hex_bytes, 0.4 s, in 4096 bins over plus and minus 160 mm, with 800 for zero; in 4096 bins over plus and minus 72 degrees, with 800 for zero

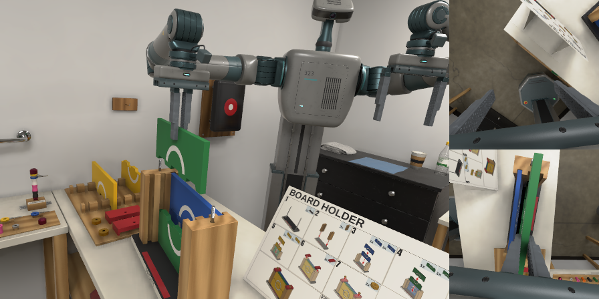R -104 147 705, 0 100 0, -85 0 -53, 14. L 501 55 769, 0 100 0, -100 0 6, 128. Base. Camera 551, 2 24 97, 100 -10 0

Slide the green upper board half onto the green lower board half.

8827D0928800800800FFF7FD8087FE800800800000800800800
